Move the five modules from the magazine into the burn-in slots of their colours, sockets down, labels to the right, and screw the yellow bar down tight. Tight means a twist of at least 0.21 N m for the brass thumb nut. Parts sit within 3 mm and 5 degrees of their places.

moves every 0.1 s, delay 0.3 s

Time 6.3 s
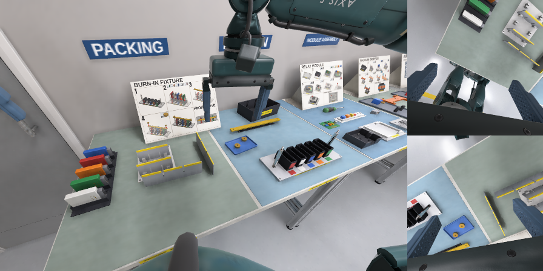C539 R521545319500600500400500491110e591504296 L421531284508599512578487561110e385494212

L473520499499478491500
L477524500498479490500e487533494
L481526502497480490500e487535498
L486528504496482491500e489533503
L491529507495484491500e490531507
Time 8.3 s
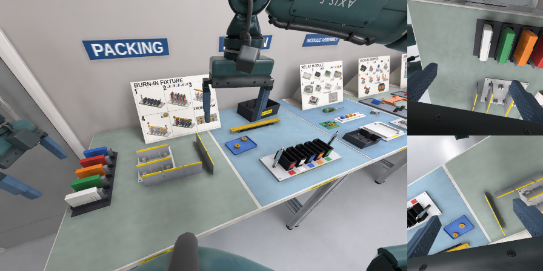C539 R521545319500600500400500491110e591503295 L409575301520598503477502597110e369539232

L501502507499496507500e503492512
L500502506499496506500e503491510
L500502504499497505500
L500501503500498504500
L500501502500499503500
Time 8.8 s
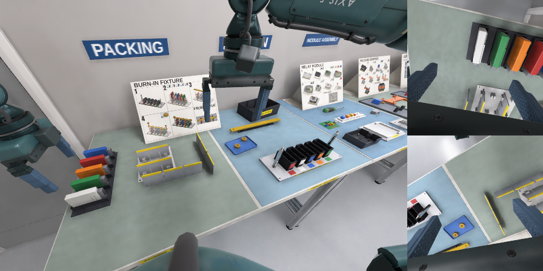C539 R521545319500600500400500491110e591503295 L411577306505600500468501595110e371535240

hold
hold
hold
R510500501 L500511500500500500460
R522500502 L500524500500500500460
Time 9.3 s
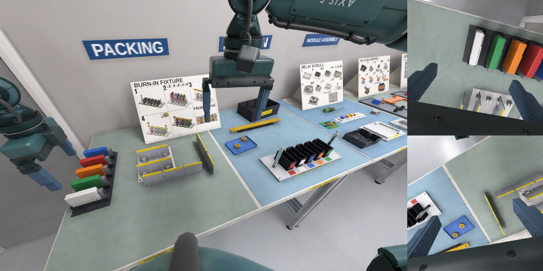C539 R521545319500600500400500491110e591503295 L411578307500600500465500594110e372534243

R535500504 L500536500500500500460
R541500505 L500541500500500500460e499507498
R535500504 L500537500500500500460e500504500
R525500502 L500527500500500500460
R512500501 L500513500501500500462
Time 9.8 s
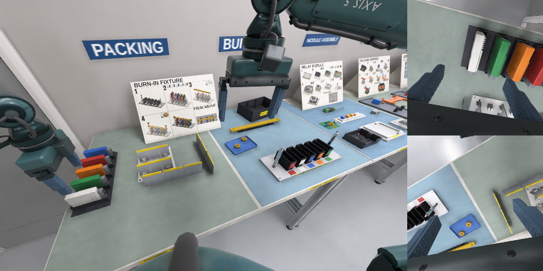C539 R532545321500600500400499491110e598505293 L411589307500600500465500594085e371536243

R504499500 L500504500
hold
R500500500
L500501500
L501509500499500500500
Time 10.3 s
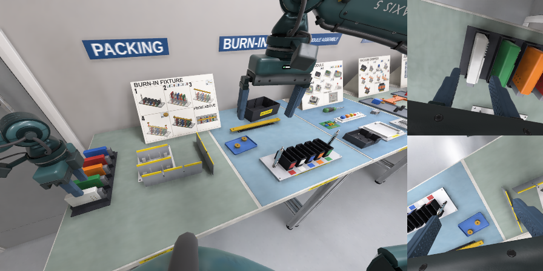C539 R541544321500600500400500491110e606508289 L411599307500600500465500594040e371537243

L503518501
L503524501499501500500
L502526500
L500524500
L500519501
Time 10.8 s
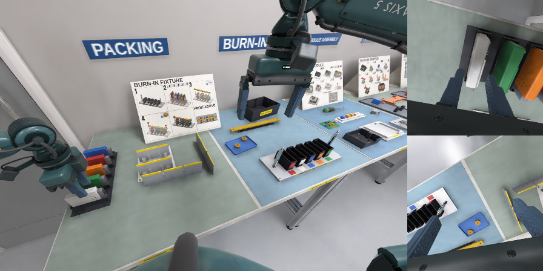C539 R541545321500600500400500491110e606508289 L412603308500600499465500594034e372538244

L500511501
L500504500
hold
hold
R500500500500500500460 L500499500500500500474
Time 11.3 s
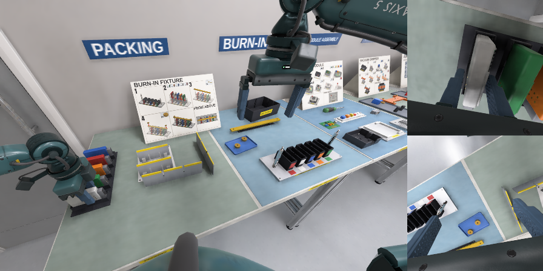C539 R541545321500600500400500491110e606508288 L412614308500600499466501594034e372541246

R500500500500500500460
R500500500500500500460
R500500500500500500460
R500500500500500500460
R500500500500500500460
R500500500500500500463
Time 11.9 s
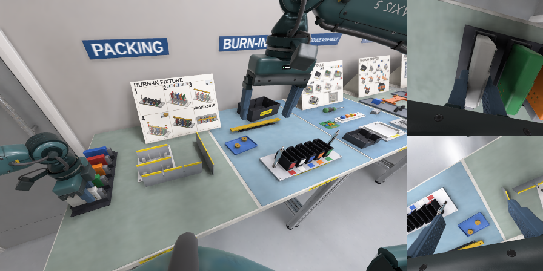C539 R541545321500600500400500491091e606508289 L412614308500600499466501594021e372541246

hold
hold
hold
hold
hold
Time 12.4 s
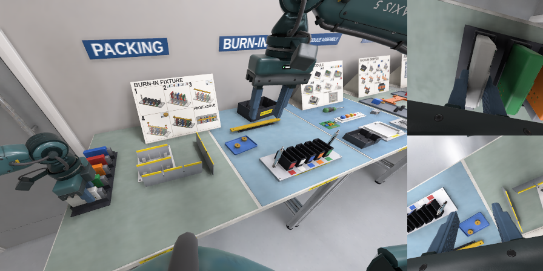C539 R541545321500600500400500491046e606508289 L412614308500600499466501594021e372541246

R498500502500505501500 L500493500
R494501506499515502500 L500481500
R489503510498528504500 L502466501501501500500
R484504514496540506500 L505453503502504500500
R481504517495547507500e489495506 L515451508505512503500
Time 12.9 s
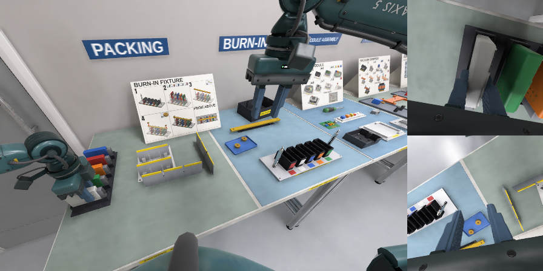C539 R541545322499600500400499497036e606508289 L412611308500600499466501594021e372541246

R480504519493549507500e489494505 L531460517511525507500
R480504519492550506500e487495506 L543474523515534510500
R480505519490551506500e487497507 L548485526516537513500e516487536
R479504518489550506500e487498507 L549491526515537516500e522487542
R479504518487549505500e486498507 L549494526514536518500e527488544
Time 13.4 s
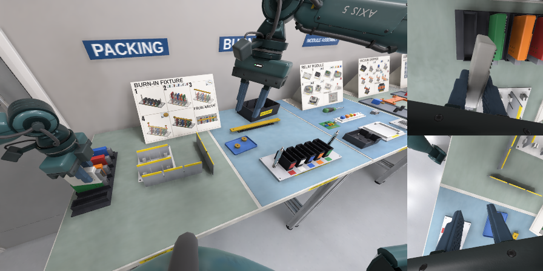C539 R531547330486599495427493568036e601507292 L422590313495599512492488599021e373536248

R480504518485549504500 L550495525514536521500
R480504518485549504500 L549494526513534523500
R480504518483549504500 L549494525512533526500
R480503519482547504500 L549494525511531528500
R479503519480547503500e481499507 L549493525510529530500e559483537
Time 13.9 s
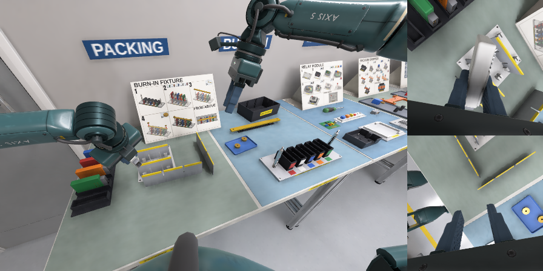C539 R520549340472596491511513599036e593506296 L448586327483588545562474574021e386529270

R479505518478547502500e480499507 L549493526509527532500e564482531
R479507516479543502500e481502508 L548493525508525533500
R479512515480538502500 L546493523507522534500
R480515510484529501500 L540493519506517530500
R484519503492514501500 L529495514505512522500
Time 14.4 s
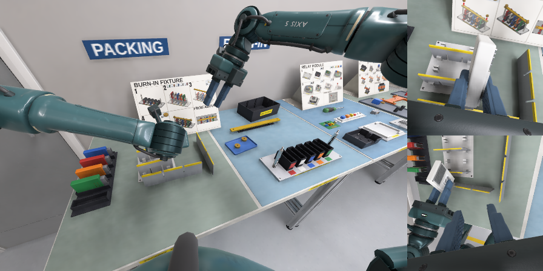C539 R509551350458590488578543545036e583506300 L475582340473564572596511527021e415522292

R489515498 L517497508503507513500
R496508498 L507498503501503506500
hold
L499500500
hold
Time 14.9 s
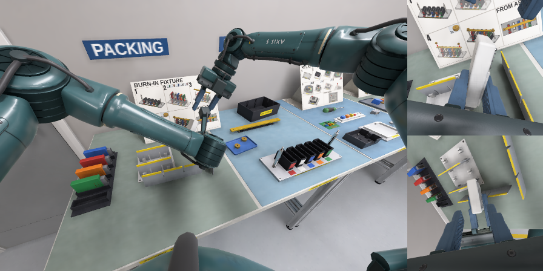C539 R501559353452586486586550508036e576510304 L491580348469545584587548507021e442518297

hold
R496508498500501499500
R492518497499502499500
R489525496
R488526496500501500500
R487524496
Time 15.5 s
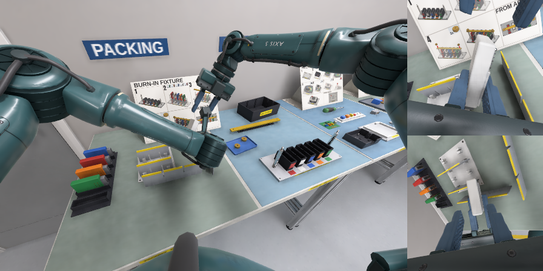C539 R500562353452587487587549507036e576510304 L491580348469544584587549506021e442517297

R488520496
R493511498
hold
hold
R501500500
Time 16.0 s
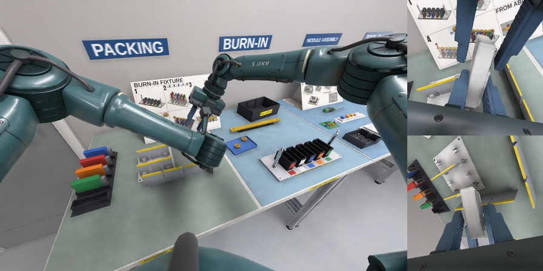C539 R494574351452587487587549506036e574515306 L491580348469544584587549506021e443517297

hold
R500500500
R500500500500500500472
hold
hold
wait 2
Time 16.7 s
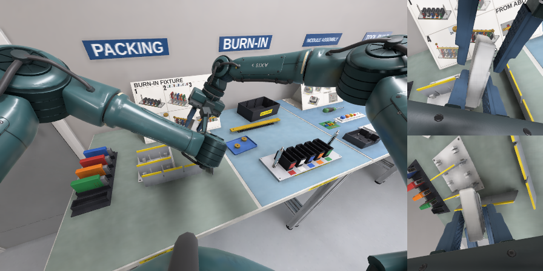C539 R494574351452587487587549506031e574515307 L491580348469544584587549506021e442517297

hold
hold
hold
L500500500500500500515
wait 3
R503493501 L502497494
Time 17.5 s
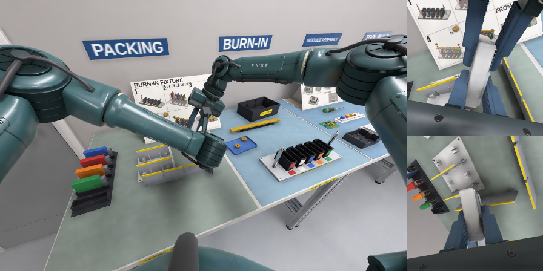C539 R494574351452587487587549506020e573515307 L491580348469544584587550506023e443517297

R509482502 L506491483
R524477503502500499500e515486491 L505487473500498496500
R542479503505499498500e528483486 L498487468499496491500
R556487503509498496500 L482494470496490482500
R570497505513497492500 L459502476494482472500
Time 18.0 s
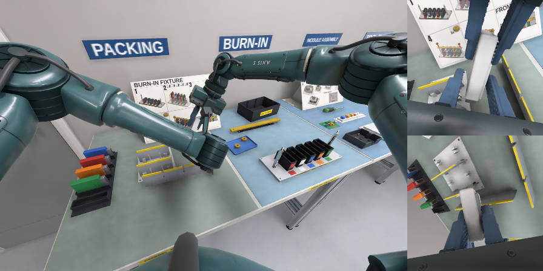C539 R495571351452587487587549506020e575514306 L492578345469544584587549506036e443516296

R571502502513496491500 L447509483493477465500
R569504500513497491500 L442513487491474464500
R569505499513497492500 L442514490490472466500
R569505499513497492500e544511469 L443514491490470468500
R570505500512497492500e542518468 L442514491489468470500
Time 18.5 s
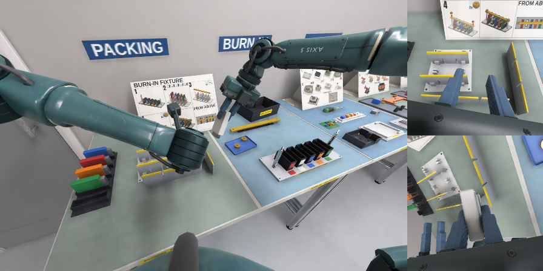C539 R524565352458591500590542515020e596508295 L479576332473562574596513525036e422518293

R569505500512497492500e539524468 L443513491488467473500
R569505500512497491500 L443512491487465476500
R570506500512497491500 L443512490487463478500
R567509499511498491500 L444512490486463481500
R565513499510498491500 L443512491484462483500
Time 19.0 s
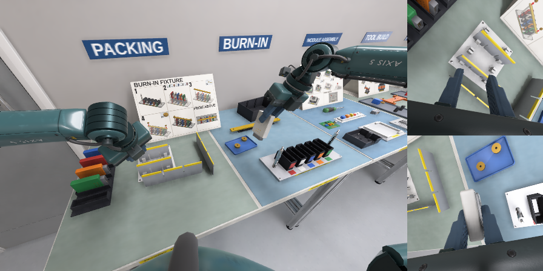C539 R561568352470593520593524528020e619515279 L449584327483587545562474574036e388529272

R554520500508498493500 L445514491484463486500
R534528500505499495500 L450518492484466490500
R516530500503500497500 L462522494488474493500
R504527501 L480525497494486497500
R500518500 L494520498
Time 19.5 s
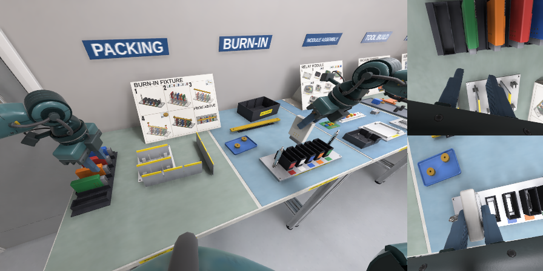C539 R595574352483591537594503535020e632528262 L418590322496599512491488599036e375536254

R500508500 L500510500
hold
L500500500
hold
R501503500 L500504500
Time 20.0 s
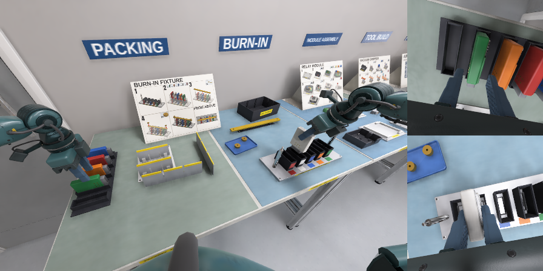C539 R599586352485591539594500535020e633532260 L408600320501600500466501594036e374540251

R504510500 L501512500499500500500e502499503
R505518499499500500500e501508500 L501519500
R503522499 L500523501
R501524500 L500524500
R500524500 L500520500
R500521500 L500514500
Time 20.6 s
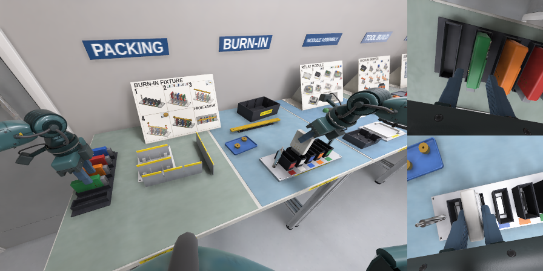C539 R600590352485591539594500535020e633533260 L408605320501600499466501594036e375540252

R500515500
R499507500
R499502500
hold
hold
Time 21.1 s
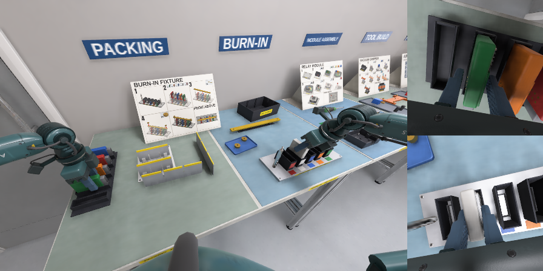C539 R601601351486591539594500535020e633535261 L408614320501600499466501594036e375543253

R500500500
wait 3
R500500500500500500515 L500500500500500501472
R500500500500500500513
hold
hold
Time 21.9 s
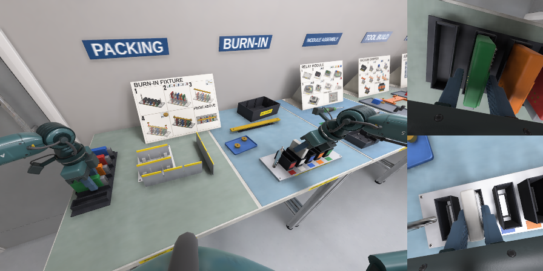C539 R601601352486591539594500535022e633535261 L408614320500600499466501594035e375543253

hold
hold
R500496500 L500496500
R500485500 L500484500
R497472500500500501500 L502469500500501500500
R489459500498500502500 L505454501501504500500
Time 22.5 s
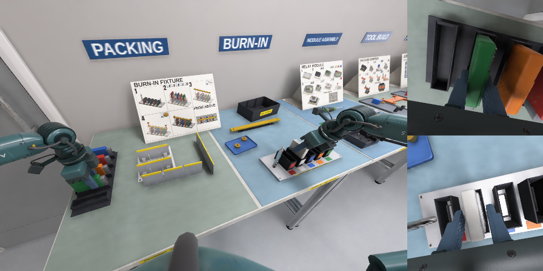C539 R601601351486591539594500535033e633535261 L408614320500600499466501594021e375542253

R477454501496500503500 L513450505505510502500
R460458501493501505500 L530458511510522506500
R447467501491502508500e484477528 L544471516514532510500
R439474502489502509500 L551483519516537513500e513490525
R438479502488502508500 L552491518515538515500e516489528
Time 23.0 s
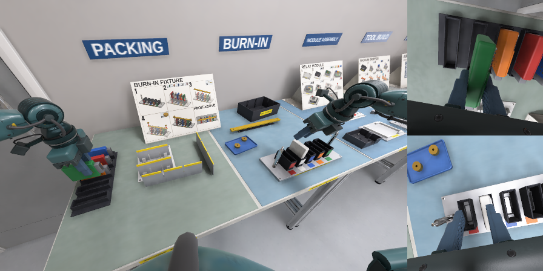C539 R596585352483592536594503535033e632533262 L411596321499600502473497596021e375538253

R436481501488502508500 L552495518514537518500
R437481501489502508500 L552495518514536520500
R438480502489502508500 L552495518513534522500
R437480502488502508500 L552495518512533525500
R437480501488502507500e460487529 L551495517511531528500
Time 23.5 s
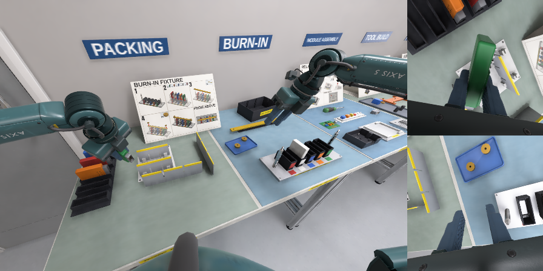C539 R561570353470594517593525527033e621521279 L439586331485592537547474584021e383533267

R437481501488502507500e457488527 L552494517510530530500e555483537
R437481501488502507500 L552493517509528532500
R439484501489502506500 L552493517508525533500
R444491500490502505500 L550494516508522533500
R453499499492501504500 L545493514507519531500
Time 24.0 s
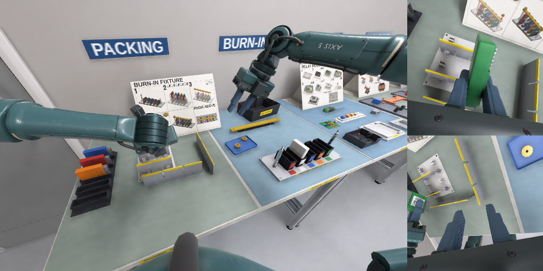C539 R527559354458591498589542516033e600514296 L468584340475570567593499536021e406527288

R471510498 L533495510505513524500
R485514497 L522496507503508516500
R495510498 L510499503501504507500
hold
hold
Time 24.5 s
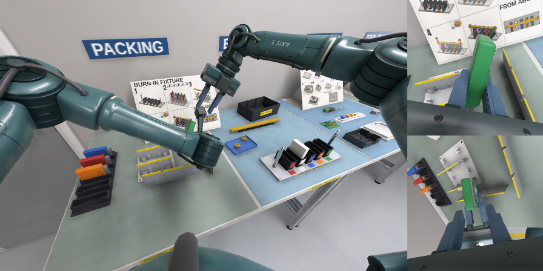C539 R503558353452587486587549508033e580515305 L491581347469545583588547507021e439520297

hold
R496508499499501501500
R491518497499502501500
R487525496499502500500
R486526496
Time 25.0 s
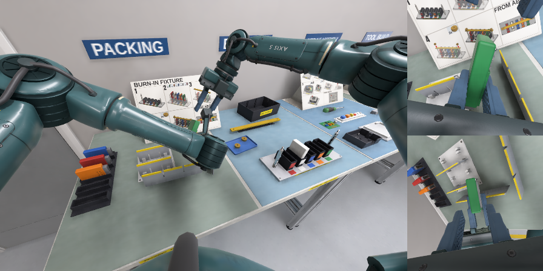C539 R503560353451586487586550508033e580516305 L492581348469544584586550506021e442520298

R486525495
R488522496
R493513498
hold
hold
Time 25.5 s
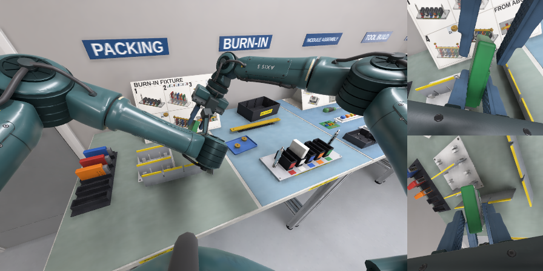C539 R496573351451586487586550505033e578521307 L492581348469544584587550506021e442520298

hold
hold
R500500500500500500474
hold
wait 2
L500499500
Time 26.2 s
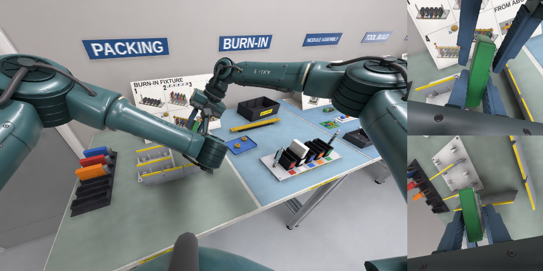C539 R494575351451586487586550506029e577522308 L492581348469544584587550506021e442520298

hold
hold
R500500500 L500499500500500500515
hold
hold
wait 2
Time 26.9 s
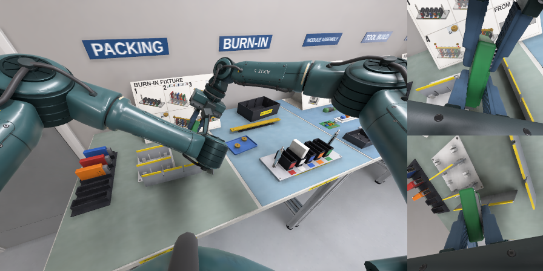C539 R494575351451586487586550505020e577522308 L492580348469544584586550505021e442520298

hold
R504493501 L502498494
R511482503e505489496 L506492483
R526476505502500500500 L505487474500498496500
R545478506505500498500 L498487470499496491500
R562487508508499496500 L481494474496490483500e475488494
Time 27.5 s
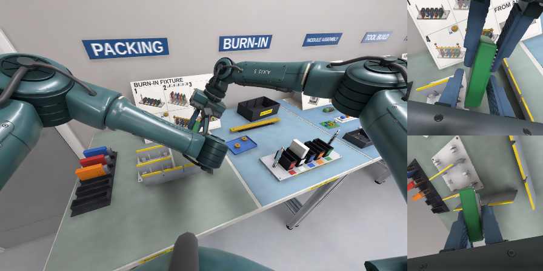C539 R495574351451586487586550505020e577522308 L492580347469544584586550506036e442520297

R576497511510498493500 L457501482494483473500e447494490
R571500508510497494500 L447507490493478465500
R571504507510497494500 L439512495492474463500
R572504507510497494500 L438513498491472465500
R572504507509498494500 L440513499490470468500e431529463
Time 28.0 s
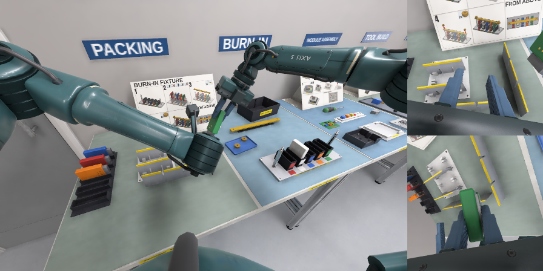C539 R520566354453588495588547510020e594517300 L486576334471556578595527516036e431516295

R571504507509498494500e529505474 L441513499489468470500e443528461
R571504508509498494500 L439513499488467473500e454520459
R572504507509498494500 L438512499487465475500
R571504507509499494500 L440511498486464477500
R571504507509499493500 L441511499486462480500
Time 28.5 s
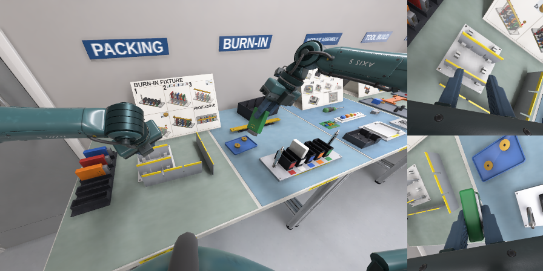C539 R558568358463592510591535522020e614520286 L453583333481583552574478564036e393528278

R571504507509498493500 L439512499485461483500
R571504507509498493500e512507483 L442514498484463487500
R571505507509498493500e509505487 L447517498484466490500
R570507507509498493500 L460521499488474493500
R570511507509499493500 L479525500493486497500
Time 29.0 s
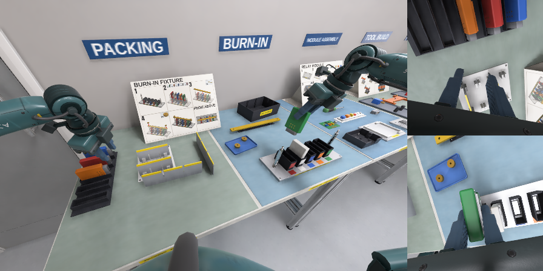C539 R597570361473593524594520529020e625526275 L420589332493598519505482598036e379535261

R557518505507499494500 L494520500
R537528503504499496500
R518531503503500498500 L500502500
R506527502
R501518500
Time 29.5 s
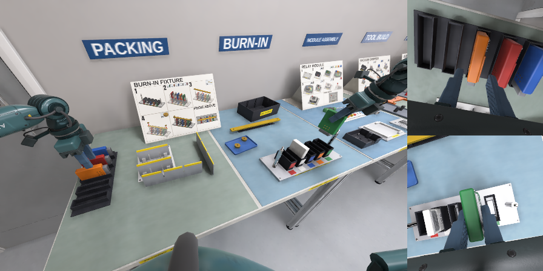C539 R633576364483591538594504534020e628530270 L403600332501600499466502594036e378539260

R499508499
R499501500
hold
hold
hold
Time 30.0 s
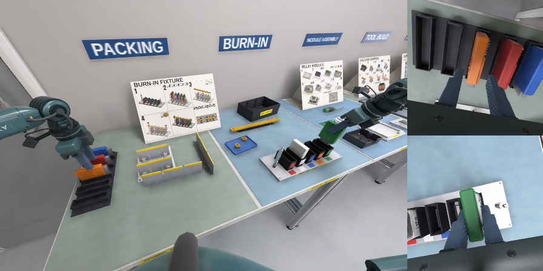C539 R638587365485590540594501534020e629534270 L403600332501600499466501594036e378540260

R500507500499499499500 L501508500
R500515500498499499500 L501516500500500501500
R500521500 L500523500
R500522500 L500524501
R500522499 L500521500
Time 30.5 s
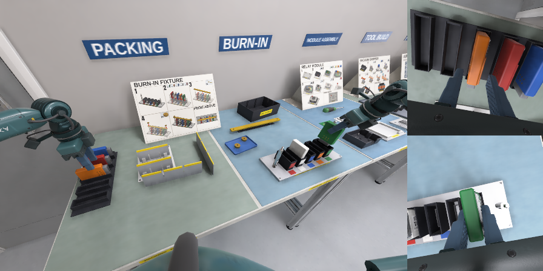C539 R638589365485591539594500535020e629534271 L404603332501600499467501594036e378540261

R500520500 L500517500
R500515500 L499510500
R499509500
L500500500
hold
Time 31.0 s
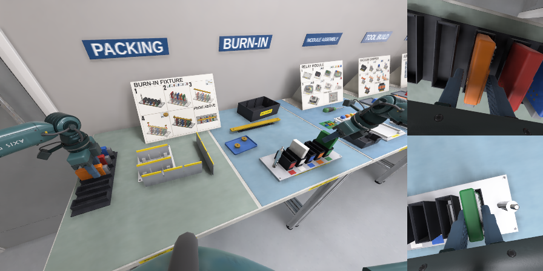C539 R638601365485591538594501535020e628537272 L404613332500600499467501594036e379544262

R500503500
hold
R500500500
hold
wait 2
R500500500500500500515 L500500500500500500472
